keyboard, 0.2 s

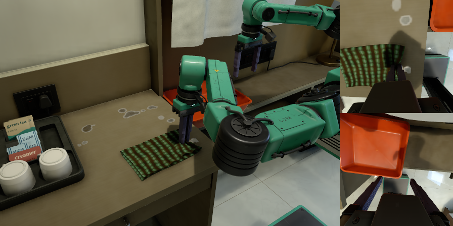R 277 464 975, 0 100 0, 85 0 52, 80. L 41 553 686, -7 100 -5, 83 8 56, 6. Camera 644, 0 56 83, 100 0 0

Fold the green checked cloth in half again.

L> r8
